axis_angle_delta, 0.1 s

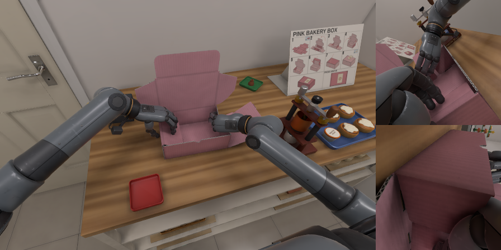R 571 -281 908, 86 -13 -49, 16 99 1, 0, tips 10 39 122, 24 53 124, 6 52 125, -13 52 121. L 544 -58 936, 0 -21 -98, 3 98 -21, 42, tips 16 -18 124, 26 -76 125, 6 -77 125, -15 -76 121. Base. Head -17 47. Camera 124 -21 1420, 65 -20 -73, -29 -96 0

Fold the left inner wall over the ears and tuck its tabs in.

right position: 0.0 -0.2 -1.1; rotation: 0.49 -0.69 -0.53 0.1; thumb: 1.0 2.8 -1.2; index: -0.1 -1.2 -0.6; middle: 0.0 -1.0 -0.5; ring: 0.0 -0.5 -0.2
left position: 0.1 0.0 -0.2; rotation: 0.20 0.98 -0.01 0.1; gripper: 4.2; thumb: 0.0 0.0 0.0; index: 0.0 0.0 -0.1; middle: 0.0 0.1 -0.1; ring: 0.0 0.0 0.0
base: 0.0 0.0 0.0
head: 0.1 0.0
